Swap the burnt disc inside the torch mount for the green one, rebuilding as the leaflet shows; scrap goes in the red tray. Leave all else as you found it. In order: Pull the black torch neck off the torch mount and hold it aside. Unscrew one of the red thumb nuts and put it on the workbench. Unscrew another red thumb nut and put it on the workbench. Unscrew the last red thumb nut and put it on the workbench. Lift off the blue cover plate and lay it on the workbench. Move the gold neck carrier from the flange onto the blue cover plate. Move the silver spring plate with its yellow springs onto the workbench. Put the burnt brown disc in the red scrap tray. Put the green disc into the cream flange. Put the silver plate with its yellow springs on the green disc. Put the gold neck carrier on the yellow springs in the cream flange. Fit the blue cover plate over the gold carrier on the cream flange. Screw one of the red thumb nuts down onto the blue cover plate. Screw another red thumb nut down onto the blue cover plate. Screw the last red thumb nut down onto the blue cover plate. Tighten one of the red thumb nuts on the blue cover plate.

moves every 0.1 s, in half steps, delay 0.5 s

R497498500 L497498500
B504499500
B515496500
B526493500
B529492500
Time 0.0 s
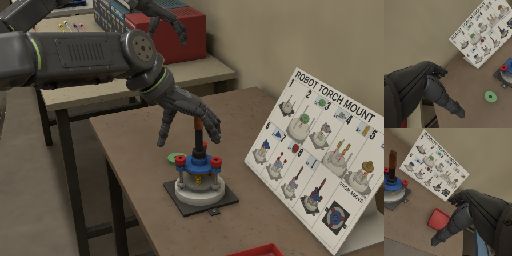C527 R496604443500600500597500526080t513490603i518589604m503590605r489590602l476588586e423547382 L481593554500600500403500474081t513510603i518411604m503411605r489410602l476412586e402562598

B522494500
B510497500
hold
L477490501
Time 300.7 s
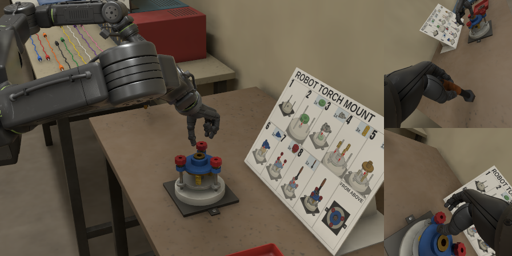C527 R503642514500600500571500570043t512511605i520567606m506567605r491534556l482533550e475567429 L460629600500600500410500543015t513476605i518447606m504449605r490455602l477454592e366590614

R501512496502410501500i500502500r500500501e516586467
R500516497503408500500r500500501
R498522496503416500500
R498516496504442501500
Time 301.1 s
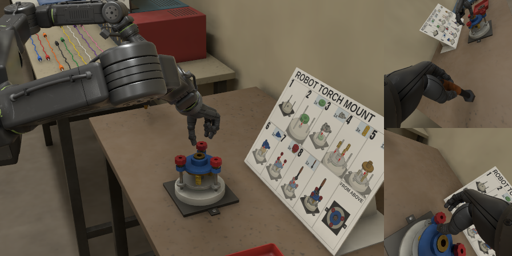C527 R503642514500600500567500574038t513514605i520564606m506565605r491534556l482533550e475567429 L460629600500600500410500543015t513476605i518447606m504449605r490455602l477454592e366590614

R497508498502470501500
hold
hold
hold
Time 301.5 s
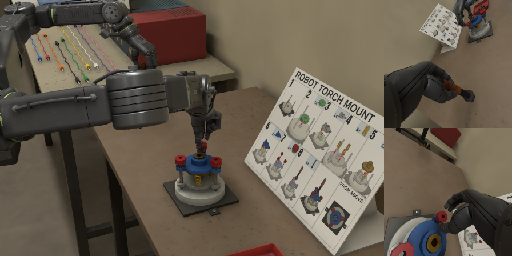C527 R504644514500600499529501596035t513516604i520564605m506564605r492534556l482533550e477579424 L460629600500600500410500543015t513476605i518447606m504449605r490455602l477454592e366590614

R500502497t500503500i500498500m500498500
R500506497t500506500i500496500m500495500
R500504497501500498500i500496500
Rt500505500i500496500m500495500
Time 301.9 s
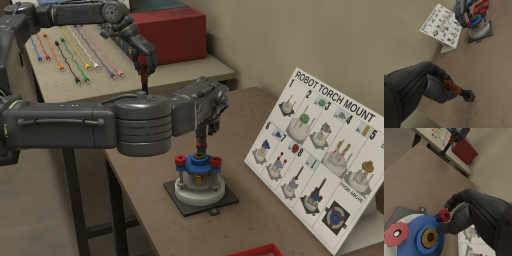C527 R504647514499600500497500600036t513515605i520564605m506564605r492534556l482533550e478587424 L460630600500600500410500543015t513476605i518447606m504449605r490455602l477454592e366590614

Rt500504500i500496500m500495500
Rt500504500i500496500m500495500
Rt500499500i500496500m500495500
Rt501511497i500496499m499495498r500500499l500500499
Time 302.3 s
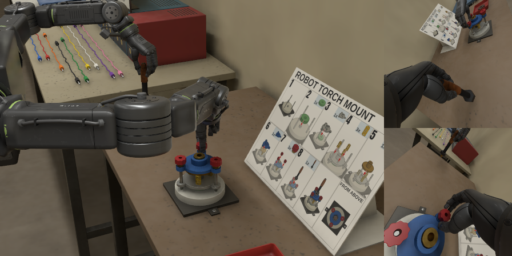C527 R504647514500600500497500600030t513519605i520561605m506561605r492534556l482533550e478588424 L460629600500600500410500543015t513476605i518447606m504449605r490455602l477454592e366590614

Rt502524491i499490497m499490495r500500497l500500498
Rt504533486i498486495m499486493l501500498
Rl501500498
Ri498484495m500485494r500500498l501500498
Rr500500498
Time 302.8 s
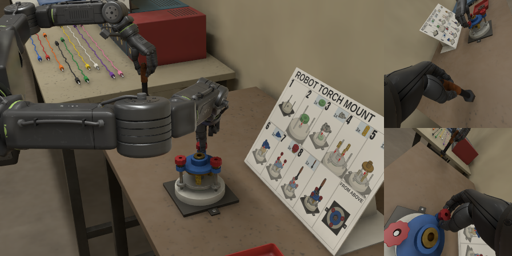C527 R504647514500600500497500600023t513521605i520557605m506556606r492534556l482533550e478588424 L460630600500600500410500543015t513476605i518447606m504449605r490455602l477454592e366590614

Rr500500498l500500498
hold
Rt504531486m498485493r500500498l500500498
hold
hold
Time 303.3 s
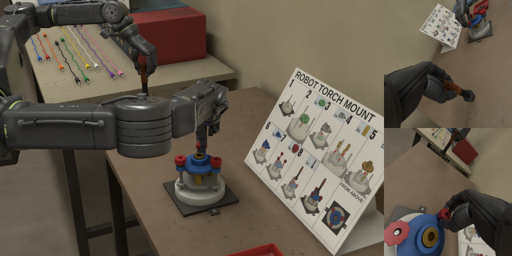C527 R504648514500600500497500600019t512523604i520557605m506555605r492534552l483533547e478588424 L460629600500600500410500543015t513476605i518447606m504449605r490455602l477454592e366590614

Rr500501498l500501498
R497498498500506500500 Lt504486496i498513495
R496498495500530500500
R494498491500556500500e494440495
R493500490500576500500m501487494r500501499l500501500
R491500488500582500500 Lt500485496
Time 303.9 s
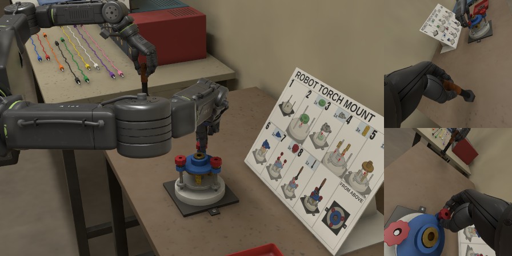C527 R504648514500600500497500600019t512524604i520557605m503554605r492533549l482533545e478588424 L460629600500600500410500543015t513476605i518447606m504449605r490455602l477454592e366590614

R490500490500584500500i497483494
R490498493500584500500t506528488i497482494m501484493r499501500
R491498496500586500500
R491498498500584500500t507526489i497480493m501482492e504504538
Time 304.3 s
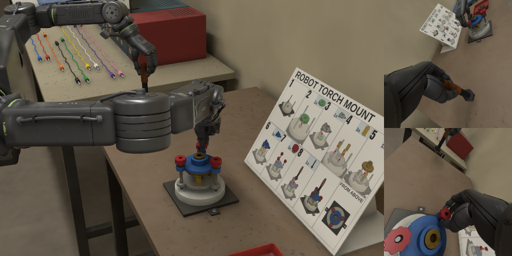C527 R504648514500600500512500599018t511525604i520557605m503554605r492534548l482534543e477584423 L460630600500600500410500543015t515476605i517447606m504450605r490455602l477454592e366590614

R491498498501574498500e504502545
R491498498500560500500e502500544
R490498500500552500500e502502541
R492498501499548502500e501502543 Lt500485496
